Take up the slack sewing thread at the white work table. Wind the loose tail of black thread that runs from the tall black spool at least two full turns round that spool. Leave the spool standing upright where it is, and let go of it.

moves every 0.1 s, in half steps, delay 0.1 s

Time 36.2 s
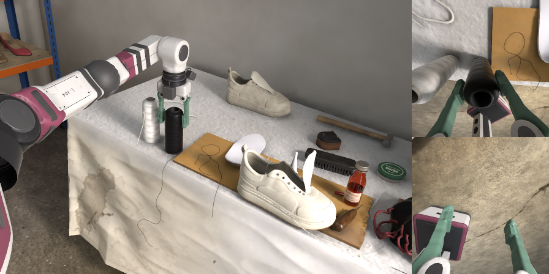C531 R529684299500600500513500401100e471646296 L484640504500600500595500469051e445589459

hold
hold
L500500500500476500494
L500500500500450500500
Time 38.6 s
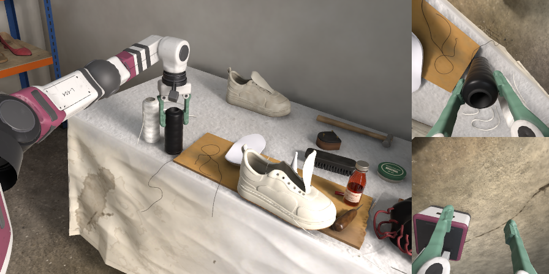C531 R529684299500600500513500401100e471646296 L484640504500600500413501451051e445589459

L500500498500392502500
L500500498500392500500
L498500500500390500500
L498500500498392500500
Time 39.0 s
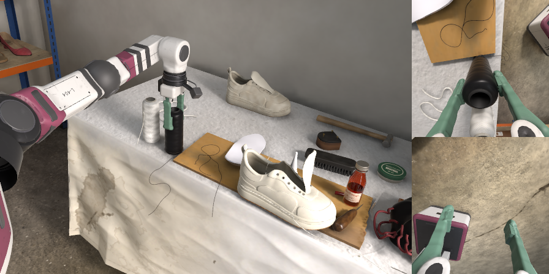C531 R529684299500600500513500401100e471646296 L484640504500600501477501403051e445589459

L500500498498392500500
L500500498500394500515
L500500498500414500500
L500500500500440500500
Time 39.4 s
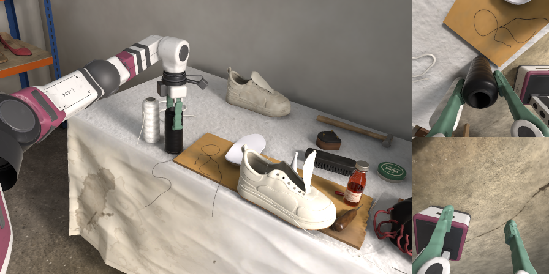C531 R529684299500600500513500401100e471646296 L484640504500600500554501416051e445589459

L500500500500468500500
hold
hold
hold
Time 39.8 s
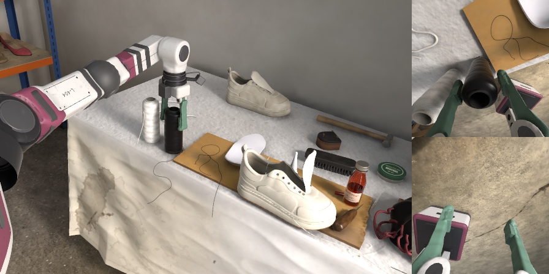C531 R529684299500600500513500401100e471646296 L484640504500600500570500429066e445589459

hold
L500486500500500498506
L500468500501500496534
L498450498499502492500
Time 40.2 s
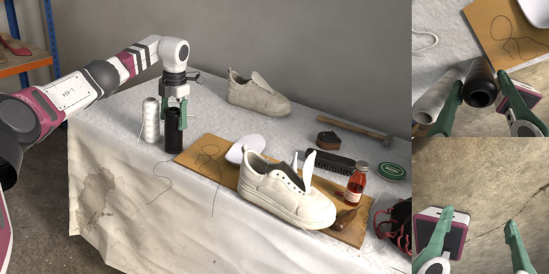C531 R529684299500600500513500401100e471646296 L484638504501600501570500428066e444588459

L499438496498502487500
L497436491494502485500
L496434489491504484500
L491436484489504484500
